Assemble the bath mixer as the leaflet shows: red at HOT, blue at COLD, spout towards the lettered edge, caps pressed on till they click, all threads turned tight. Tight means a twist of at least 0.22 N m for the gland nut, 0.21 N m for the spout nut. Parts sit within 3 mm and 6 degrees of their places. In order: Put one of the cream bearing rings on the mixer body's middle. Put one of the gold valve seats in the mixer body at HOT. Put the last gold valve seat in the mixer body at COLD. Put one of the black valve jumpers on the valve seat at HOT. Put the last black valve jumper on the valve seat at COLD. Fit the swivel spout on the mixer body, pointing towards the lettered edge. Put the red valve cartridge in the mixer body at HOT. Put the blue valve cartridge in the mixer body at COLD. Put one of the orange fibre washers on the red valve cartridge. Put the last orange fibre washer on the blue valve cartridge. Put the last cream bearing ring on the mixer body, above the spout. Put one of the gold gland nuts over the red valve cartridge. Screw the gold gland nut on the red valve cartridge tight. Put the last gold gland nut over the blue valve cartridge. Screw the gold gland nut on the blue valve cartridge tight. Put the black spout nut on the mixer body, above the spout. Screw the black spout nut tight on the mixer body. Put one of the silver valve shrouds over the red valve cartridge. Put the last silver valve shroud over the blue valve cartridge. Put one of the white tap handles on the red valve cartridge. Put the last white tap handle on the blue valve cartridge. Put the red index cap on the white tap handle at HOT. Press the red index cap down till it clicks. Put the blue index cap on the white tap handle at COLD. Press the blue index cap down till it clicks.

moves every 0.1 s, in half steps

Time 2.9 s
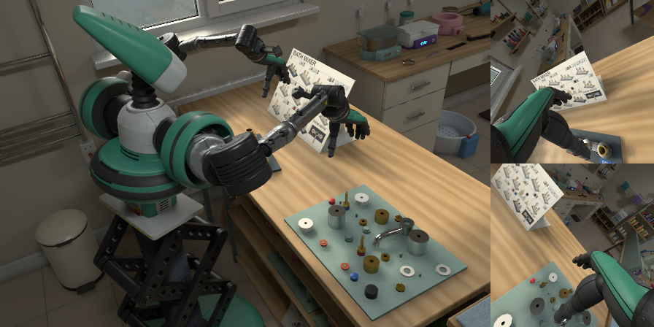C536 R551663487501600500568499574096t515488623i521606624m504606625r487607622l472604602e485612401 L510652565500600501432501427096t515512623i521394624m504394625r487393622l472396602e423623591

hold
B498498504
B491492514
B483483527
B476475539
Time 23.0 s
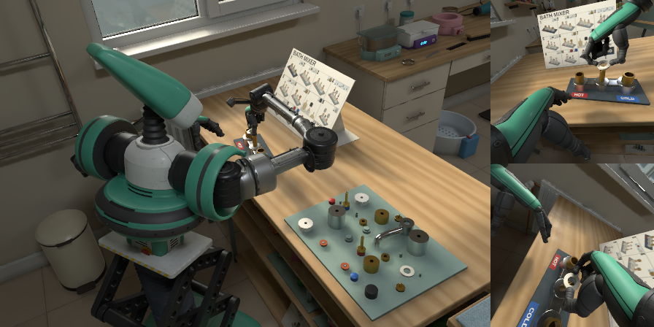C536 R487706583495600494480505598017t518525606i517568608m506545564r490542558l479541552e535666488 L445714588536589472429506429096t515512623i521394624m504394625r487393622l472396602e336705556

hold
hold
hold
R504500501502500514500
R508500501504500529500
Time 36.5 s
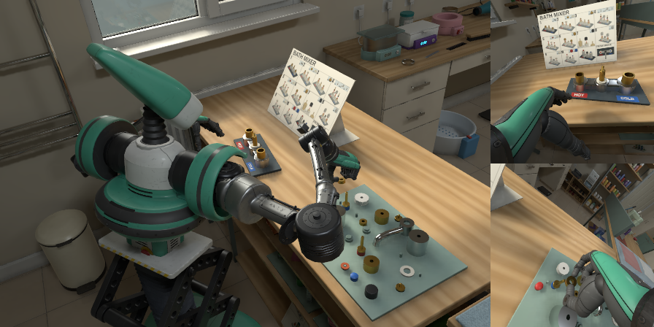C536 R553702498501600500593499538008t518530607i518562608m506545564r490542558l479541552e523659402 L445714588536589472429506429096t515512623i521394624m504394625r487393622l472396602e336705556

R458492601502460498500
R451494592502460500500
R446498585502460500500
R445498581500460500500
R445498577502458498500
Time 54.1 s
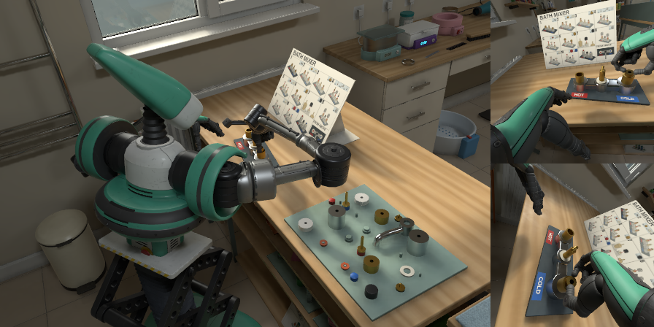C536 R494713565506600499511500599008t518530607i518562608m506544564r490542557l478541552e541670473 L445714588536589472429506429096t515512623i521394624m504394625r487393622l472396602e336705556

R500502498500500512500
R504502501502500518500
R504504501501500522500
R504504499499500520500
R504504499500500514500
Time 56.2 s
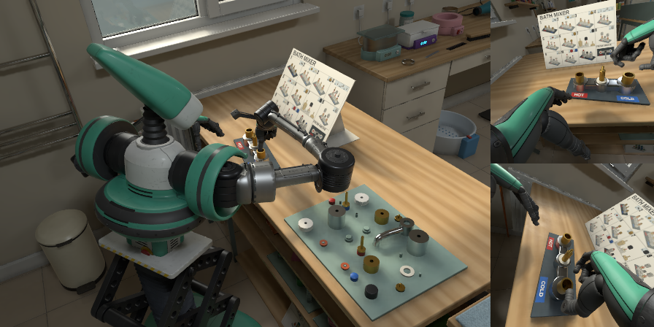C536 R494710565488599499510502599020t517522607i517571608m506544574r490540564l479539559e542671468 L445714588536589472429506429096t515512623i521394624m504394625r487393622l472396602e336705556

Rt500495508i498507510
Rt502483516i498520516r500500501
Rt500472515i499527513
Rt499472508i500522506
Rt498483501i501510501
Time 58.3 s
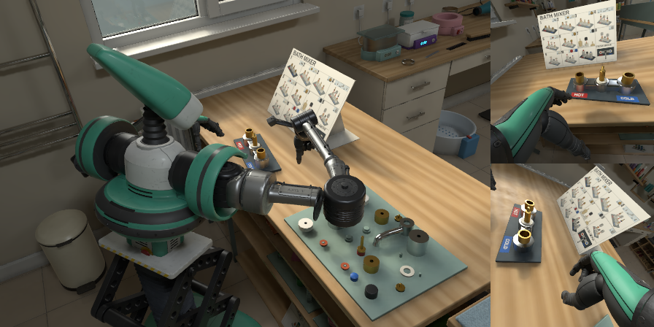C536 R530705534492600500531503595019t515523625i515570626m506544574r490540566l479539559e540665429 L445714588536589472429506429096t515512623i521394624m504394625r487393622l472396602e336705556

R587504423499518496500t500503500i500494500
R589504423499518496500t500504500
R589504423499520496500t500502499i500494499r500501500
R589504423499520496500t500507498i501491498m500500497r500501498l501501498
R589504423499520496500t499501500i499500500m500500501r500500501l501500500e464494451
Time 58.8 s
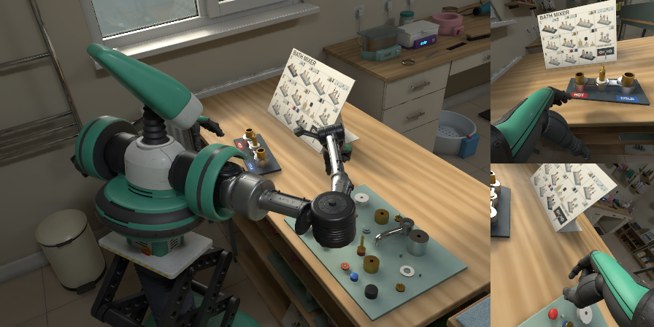C536 R552706515495600500546502589007t516530623i516561625m506544572r490540565l479539558e530660411 L445714588536589472429506429096t515512623i521394624m504394625r487393622l472396602e336705556

R589502425499518496500m500500501r500500501l500500501
R589504425499518496500i499504501
R587506423498518498500
R589504423499518496500
R589504423499516496500
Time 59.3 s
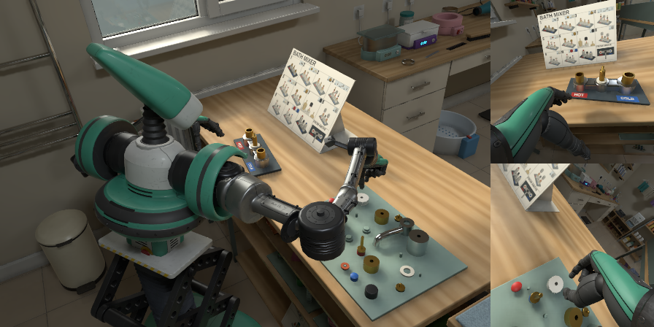C536 R574707496498600500559501581011t515528625i515565626m506544574r490540566l478539560e523659401 L445714588536589472429506429096t515512623i521394624m504394625r487393622l472396602e336705556

R589506423499514496500
R585510425500512498500e489502490
R580516430500512498500e493504493
R564526446500510498500e498508498
R544534462498506498500
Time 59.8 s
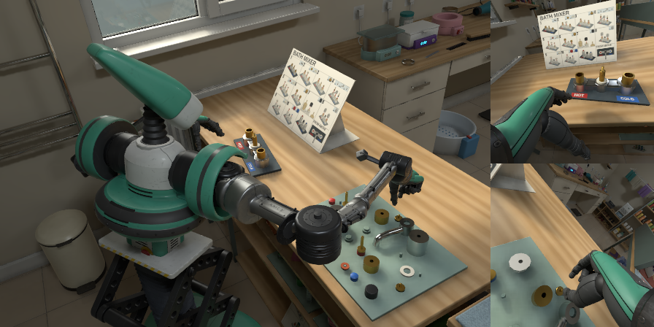C536 R593712479499600501567500574011t515528625i515565626m506544574r490540566l478539560e520659399 L445714588536589472429506429096t515512623i521394624m504394625r487393622l472396602e336705556

R521540481498504498500
R507534493
R500522500
hold
hold
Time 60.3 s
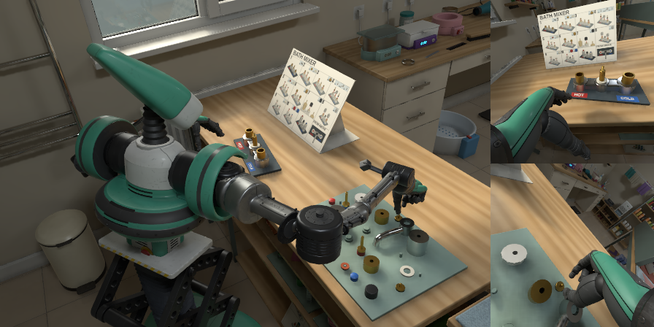C536 R595718478500600500568500574011t515528625i515565626m506544574r490540566l478539560e521659400 L445714588536589472429506429096t515512623i521394624m504394625r487393622l472396602e336705556

hold
hold
R500506500
R500516500
R500526500
R500532500t500504500i500496500
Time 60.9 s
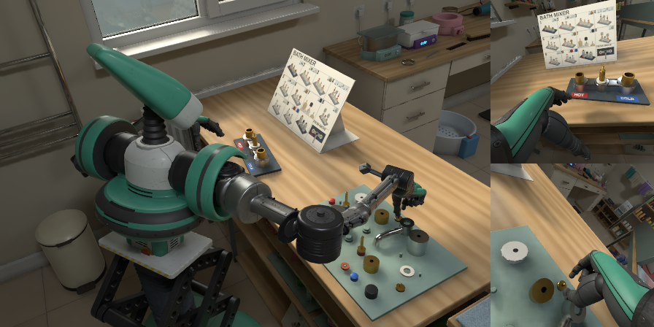C536 R595721478500600500568500574011t515528625i515565626m506544574r490540566l478539560e521659400 L445714588536589472429506429096t515512623i521394624m504394625r487393622l472396602e336705556

R500528500t500506500i500494500
R498518500t500506500i501493500
R498508500t500505500i501493500
R498502500500502500500t500505500i501493500
R500498500500500500500t500505500i501493500
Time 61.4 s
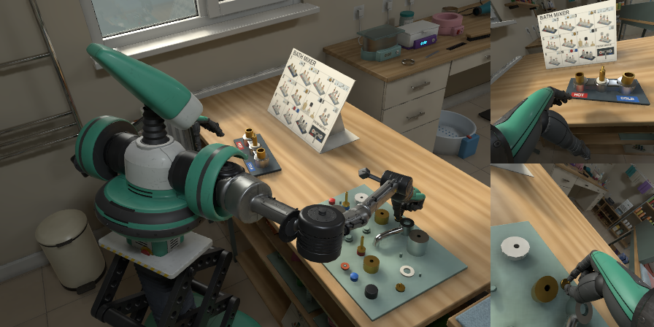C536 R595725478500600500568500573000t515536625i516555626m506544574r490540566l478539560e522659400 L445714588536589472429506429096t515512623i521394624m504394625r487393622l472396602e336705556

Rt500505500
Rt501503499i501495498
R500500500500502500500t501508497i501492497m500500498r500500498l501500498
Rt501511496i501492497m500500497r500500497
R500500500500498500500i501494498m500500497l501500497
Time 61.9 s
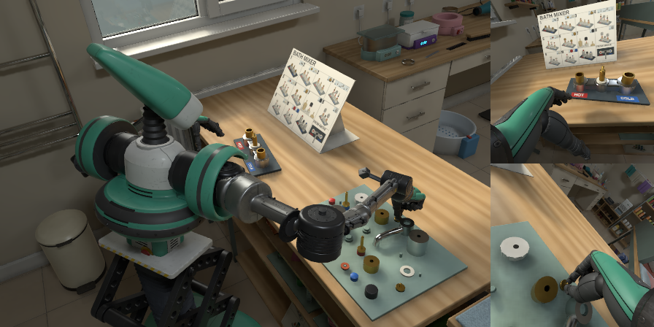C536 R595725478500600500568500573000t515535625i517550625m506544572r490540564l479539558e522659400 L445714588536589472429506429096t515512623i521394624m504394625r487393622l472396602e336705556

Rt501511496i501495498m500500497r500500497l501500497
Rm500500497r500500497
hold
Rt502511497m500500497r500500497l500500498
hold
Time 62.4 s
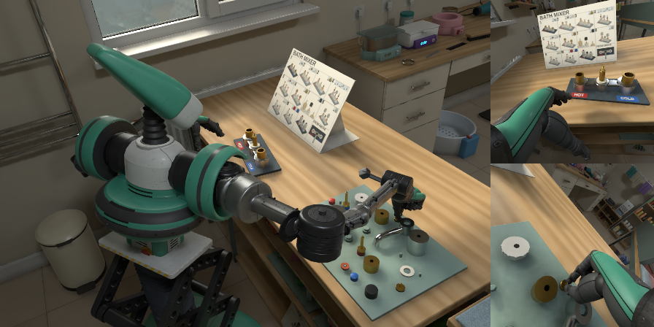C536 R595725478500600500568500574000t515535625i517550625m506544567r490540560l479539555e522659400 L445714588536589472429506429096t515512623i521394624m504394625r487393622l472396602e336705556

R500492500i501496498m500500497r500501497l500500498
R498478500
R495462503502498500500m500500497r500501498l500501498
R493450509502496500500
R481442524500492498500
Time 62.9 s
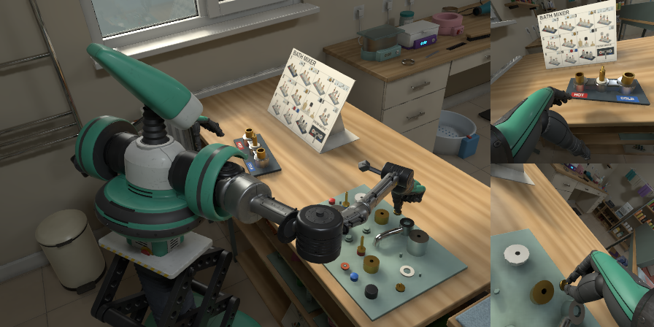C536 R594717479500600501566499575000t515535625i517550625m506544564r491541557l479540552e521659400 L445714588536589472429506429096t515512623i521394624m504394625r487393622l472396602e336705556

R460440543500488498500i500496498m500501499r499501499l500501499
R441448563500484498500e505506505
R429464577502480500500
R422478586502478500500r500502499l500501499
R419486588502478498500
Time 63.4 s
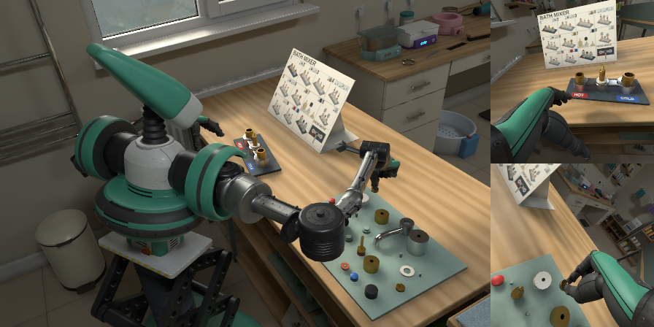C536 R578707497502600502554498584000t515535625i517550625m506545563r490543556l478541551e523659401 L445714588536589472429506429096t515512623i521394624m504394625r487393622l472396602e336705556

R419488588502476498500
R419488588502474498500
R419488588502472498500
R419488588503472496500
R419488588503472496500
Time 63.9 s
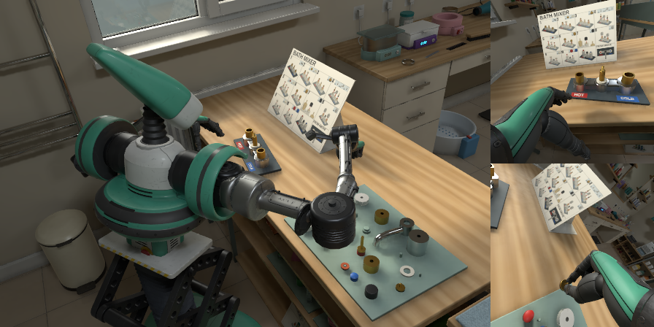C536 R559704519504600504533495594000t515535625i517550625m506545563r490543556l478542550e530661410 L445714588536589472429506429096t515512623i521394624m504394625r487393622l472396602e336705556

R417488588503470496500
R419486588503470496500t503512496i501497498
R419488588501470496500
R420488586501470496500
R419488588503470496500e530508591
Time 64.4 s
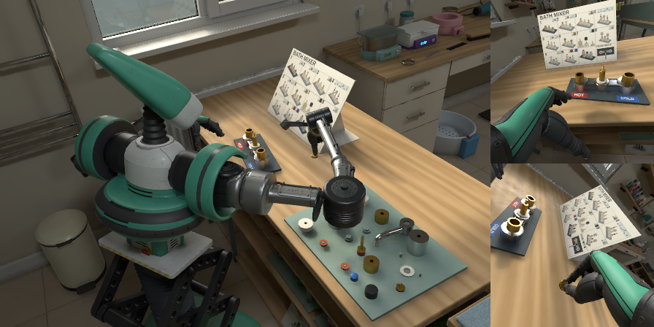C536 R538701541506600505508494600000t516535624i517551625m506545563r490543556l478542550e540664428 L445714588536589472429506429096t515512623i521394624m504394625r487393622l472396602e336705556

R419486588503470496500
R419486588503470496500
R420486586501470496500
R422488586501472496500
R419488588503472494500
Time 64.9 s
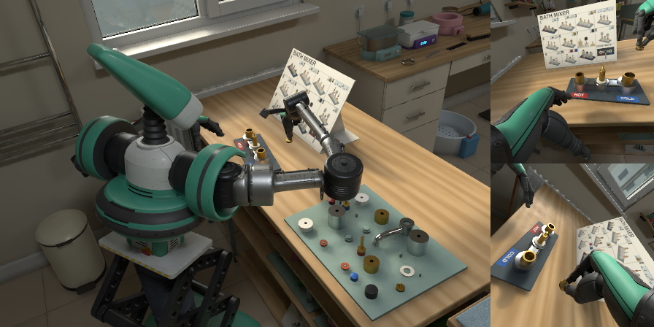C536 R519698563508599507482494598000t516536624i517551625m506545563r490543556l478542550e544666454 L445714588536589472429506429096t515512623i521394624m504394625r487393622l472396602e336705556

R419488588503474494500e487496607
R420488586501474496500e479492608
R420486586501476496500e471490607
R420488586503476496500e466494602
R421486588503478496500
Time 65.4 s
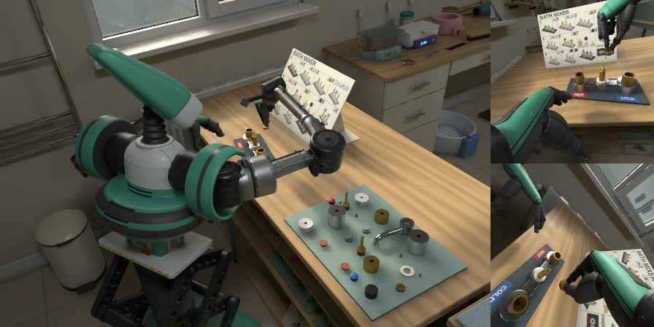C536 R498695585510599510461495592000t516536624i517551625m506545563r490543556l478542550e538664481 L445714588536589472429506429096t515512623i521394624m504394625r487393622l472396602e336705556

R424492585503482496500
R429498579501484496500
R440508567502488498500
R457520549502492498500
R476530529502494498500
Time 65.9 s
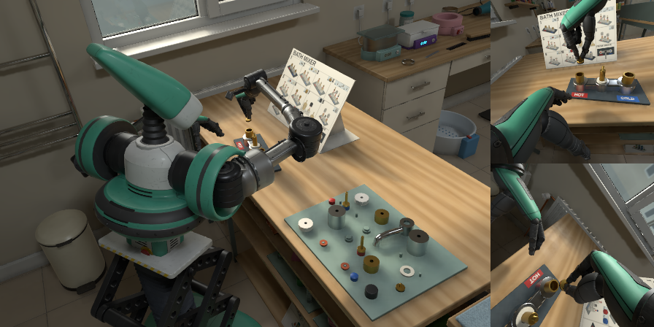C536 R483697602512599510450497587000t516536624i517551625m506545563r490543556l478542550e526664500 L445714589536589472429506429096t515512623i521394624m504394625r487393622l472396602e336705556

R490532511
R500524502
hold
hold
R500500500
hold
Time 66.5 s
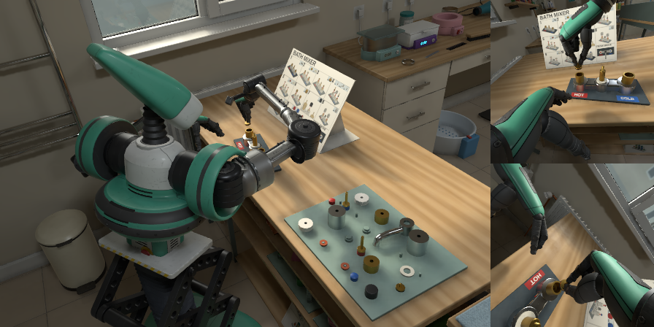C536 R483701603512599511449496586000t516536624i517551625m506545563r490543556l478542550e525667502 L445714588536589472429506429096t515512623i521394624m504394625r487393622l472396602e336705556

hold
R500508502493500495500e490488511
R501516504487502490500
R499522506489502492500
R500524502
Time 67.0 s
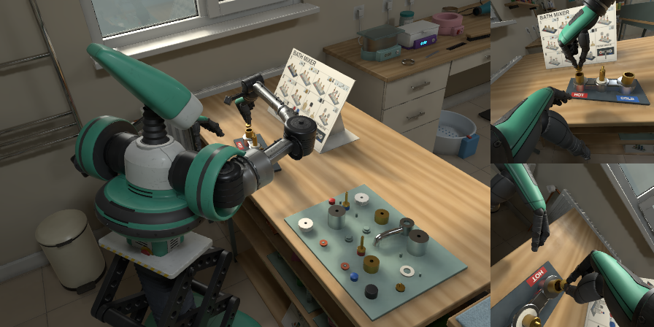C536 R483704604516599505450503587000t516536624i517551625m506545563r490543556l478542550e522665504 L445714588536589472429506429096t515512623i521394624m504394625r487393622l472396602e336705556

R500522500
R502516498
R500508500
R498506500
hold
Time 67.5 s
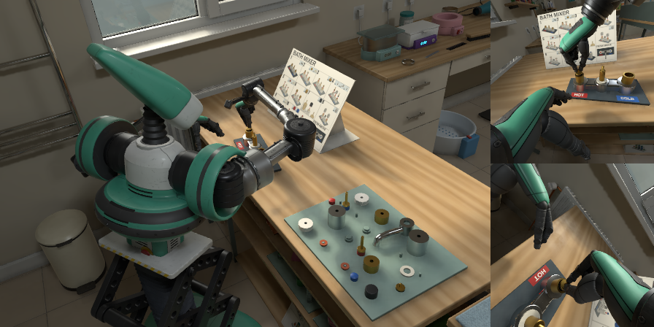C536 R483708604516599505450504587000t516536624i517551625m506545563r490543556l478542550e522667504 L445714588536589472429506429096t515512623i521394624m504394625r487393622l472396602e336705556

R498502498
R500500498499500504500
R504502499501500510500
R506502501500500516500
R508504501500500518500
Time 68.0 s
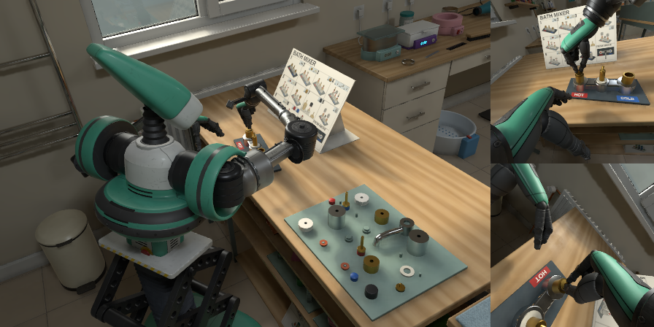C536 R483709604510599505450501587000t516536624i517551625m506545563r490543556l478542550e523669503 L445714588536589472429506429096t515512623i521394624m504394625r487393622l472396602e336705556

R506506501500500516500
R504508499500500512500
hold
hold
R500498500
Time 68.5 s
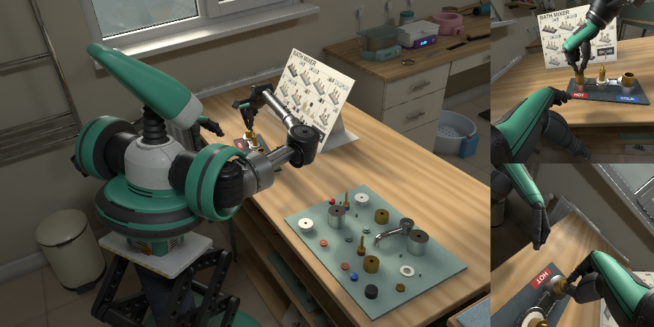C536 R484710604502600505450497587000t516536624i517551625m506545563r490543556l478542550e524672502 L445714588536589472429506429096t515512623i521394624m504394625r487393622l472396602e336705556

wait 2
Rt500506498i500498499
R500500500500502500500t500499500i500501500
hold
R498496500500500500500t501499500i500502501
R500478498t500499500i499504501
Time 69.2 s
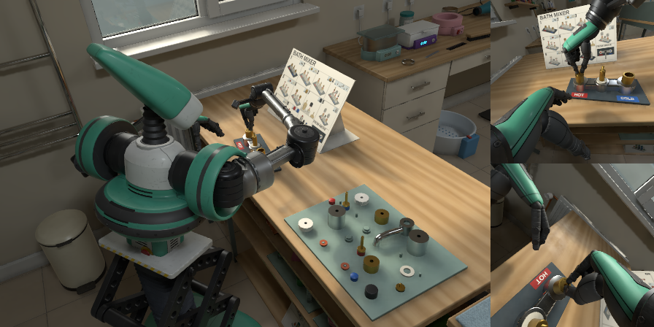C536 R484710604502600505451497587000t516533625i517551625m506545563r490543556l478542550e524671502 L445714588536589472429506429096t515512623i521394624m504394625r487393622l472396602e336705556

R503456492t500499499i499505501
R511440475500504500500t500493499i498514500m500499504r500498504l500499503
R523438453500508502500t500491500i498519501m500498507r500499503e533470464
R538452426500512502500t500494500i499511499m500498507r500498507l501498506e551476434
R547474407498512502500t499499500m500500506r500499504l501499503e558488415
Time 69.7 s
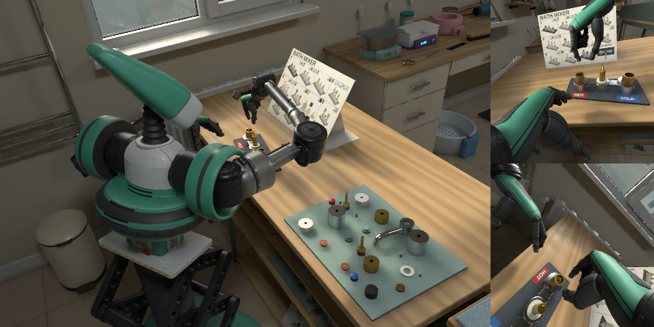C536 R488697595501600505455496589015t516525624i515567626m506543569r490542560l478540554e530666495 L445714589536589472429506429096t515512623i521394624m504394625r487393622l472396602e336705556

R551494396498514500500t500503500i500498499m500501504r500500504e558500399
R553502394498514500500m500500502r500500502l500500502e551502394
R553508392498516502500t500502500m500500502r500500502l500500503e541502389
R551508392498516502500r500500502l500500502
R551508392498518502500r500500502l500500502
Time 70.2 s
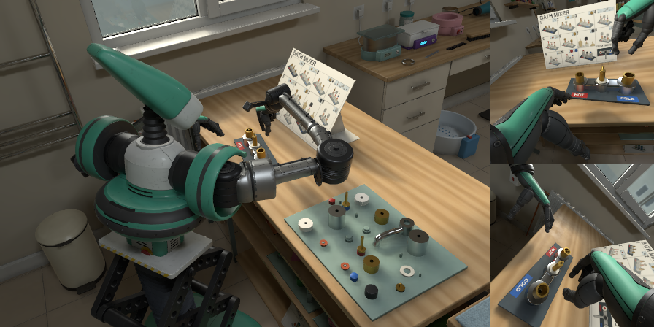C536 R501698569501600505467496594011t515528624i515566625m507543574r490541565l478540558e542666468 L445714589536589472429506429096t515512623i521394624m504394625r487393622l472396602e336705556

R553508394496518501500r500499501
R553508394496520501500r500499501
R553508394498520502500
R553508392498520502500
R553506394498520502500
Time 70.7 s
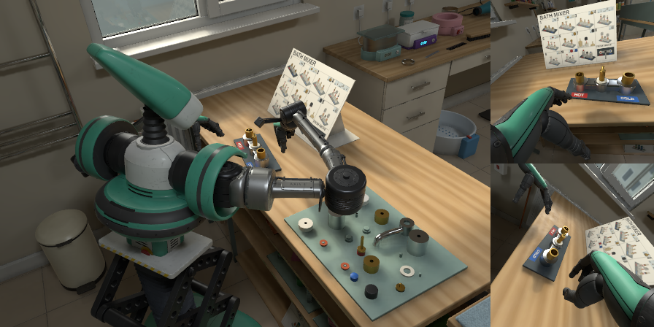C536 R514699543501600505483496598011t515528624i515566625m507543574r490540566l478540559e542665437 L445714588536589472429506429096t515512623i521394624m504394625r487393622l472396602e336705556

R553508394496522501500
R553508394496522501500
R553508394498522502500
R553508394498522500500e422482389
R553506394498524500500e415488400
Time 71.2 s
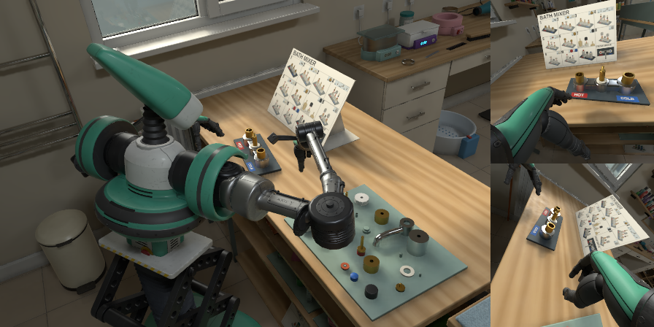C536 R527701516501600503502497600011t515528624i515566625m507543574r490540566l478540559e527659406 L445714588536589472429506429096t515512623i521394624m504394625r487393622l472396602e336705556

R552506396498524502500
R553506394498522502500
R553508394498522502500
R554506396498522500500e408500447
R554506396498522500500e415506458
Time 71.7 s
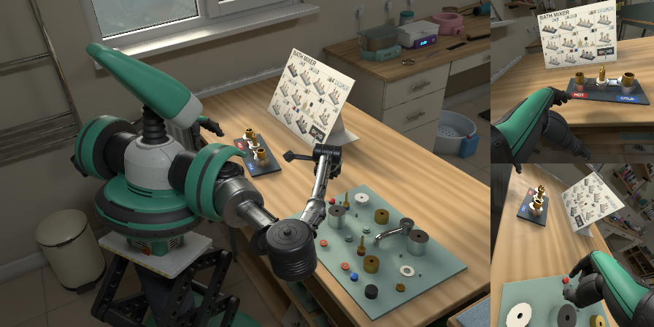C536 R540703490501600503522497598011t515528624i515566625m507543574r490540566l478540559e504658387 L445714588536589472429506429096t515512623i521394624m504394625r487393622l472396602e336705556

R555506394496522499500e422508467
R553506394498522502500e429506474
R553508394498520502500e438508481
R552506396498520500500e447508487
R552506396496518499500e457508490
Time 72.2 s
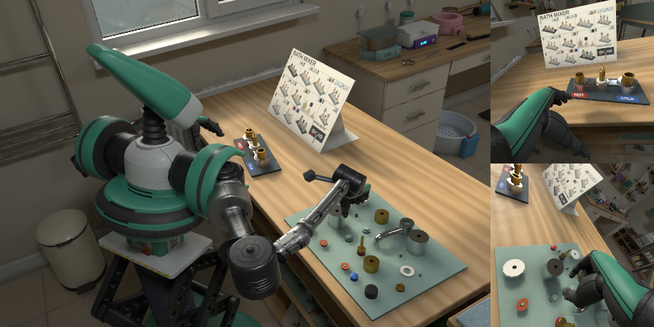C536 R553705463500600502539498592011t515528624i515566625m507543574r490540566l478540559e486660381 L445714588536589472429506429096t515512623i521394624m504394625r487393622l472396602e336705556

R552504396498518500500e467508493
R553506394498518500500e474510496
R553506394498518500500e482514498
R553506394498516500500e494524499
R555506394498514500500e502524500
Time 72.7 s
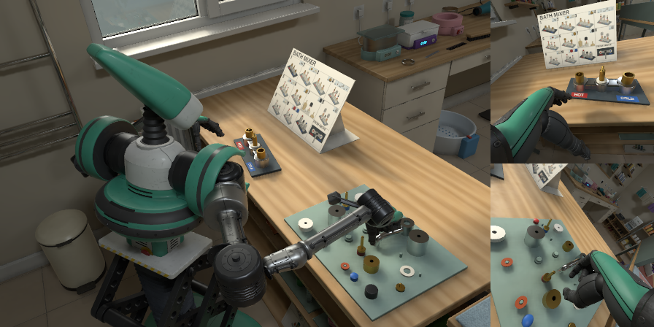C536 R566707437500600501553499585011t515528624i515566625m507543574r490540566l478540559e480664380 L445714588536589472429506429096t515512623i521394624m504394625r487393622l472396602e336705556

R552512398498514500500
R547520405498512500500
R536528426498510500500
R525536449498506500500
R514540474
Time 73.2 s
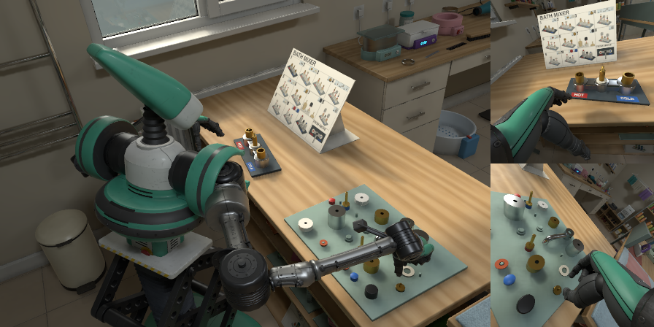C536 R576713416500600501560500580011t515528624i515566625m507543574r490540566l478540559e482667380 L445714588536589472429506429096t515512623i521394624m504394625r487393622l472396602e336705556

R505536491
R500522498
hold
hold
R500498502500502500500
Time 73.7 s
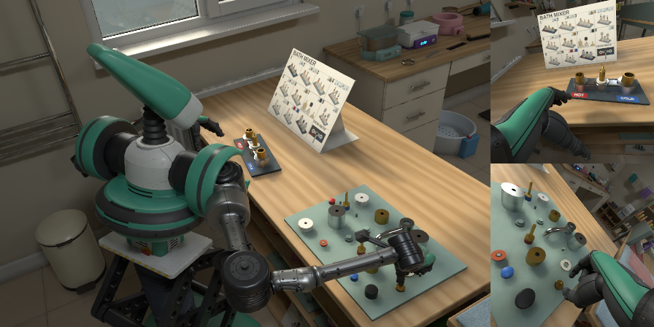C536 R577718415500600500560500580011t515528624i515566625m507543574r490540566l478540559e482669380 L445714588536589472429506429096t515512623i521394624m504394625r487393622l472396602e336705556

hold
hold
hold
R497508504
R497516506
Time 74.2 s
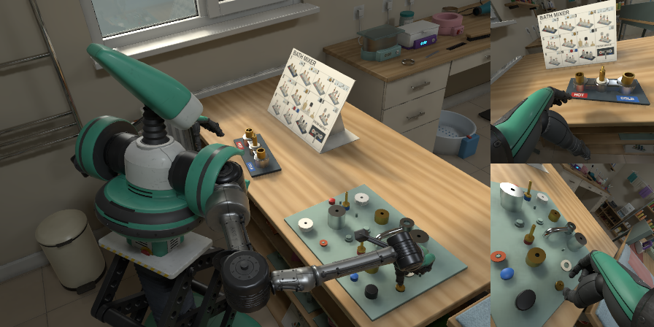C536 R577719416500600500561500579011t515528624i515566625m507543574r490540566l478540559e482669380 L445714588536589472429506429096t515512623i521394624m504394625r487393622l472396602e336705556

R497528506
R500534502t500502500i500497500
R500530500t499504500i500495500
R500520500i500495500
Rt500504500i501495500
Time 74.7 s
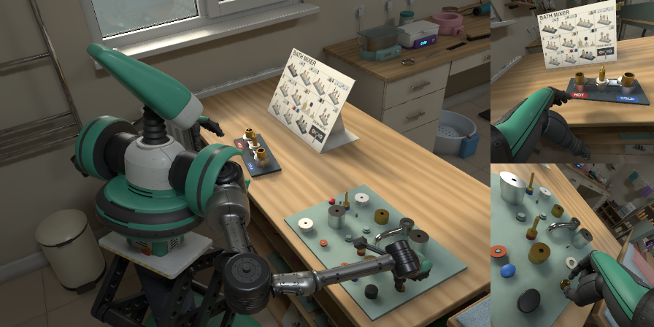C536 R577725416500600500561500579005t515531624i515561626m507543574r490540566l478540559e482671381 L445714588536589472429506429096t515512623i521394624m504394625r487393622l472396602e336705556

R500502500500502500500t500504500i500495500
Rt500504500i500495500
R500500500500500500500t500504500i500494500
Rt500504500i501494500
Rt500504500i501495499
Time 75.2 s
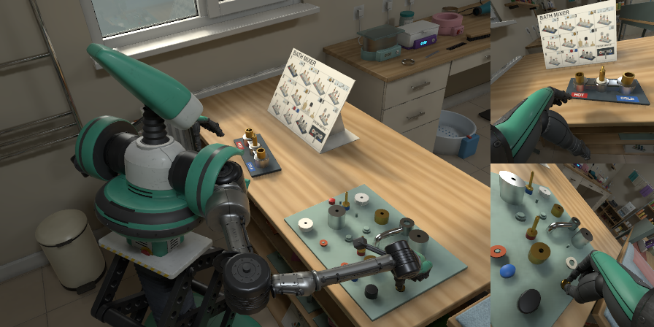C536 R577725416500600500561500579000t515536625i516554626m507543574r490540566l478540559e482671381 L445714588536589472429506429096t515512623i521394624m504394625r487393622l472396602e336705556

Rt501502499
Rt501507498i501492497m500500498r500500498l501500498
R500500500500498500500t501509497i501491497m500500497r500500497
Rt501510497m500500497l501501497
Ri502491497m500500497r500500497
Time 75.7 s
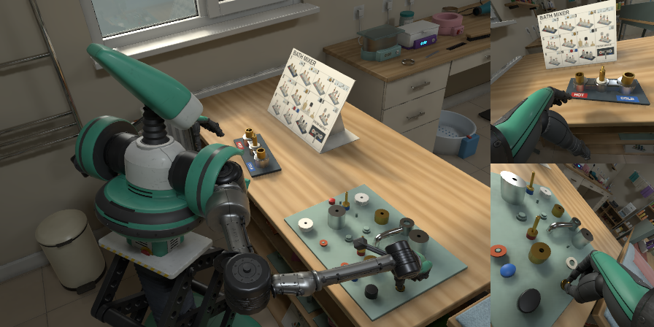C536 R577725416500600500561500580000t515537624i516553626m507543571r490540563l479540557e483671381 L445714588536589472429506429096t515512623i521394624m504394625r487393622l472396602e336705556

Rm500500497r500500497l500500498
Rm500500497r500500497l500500498
R500492500
R498480500m500500497r500500497l500501498
R497466508
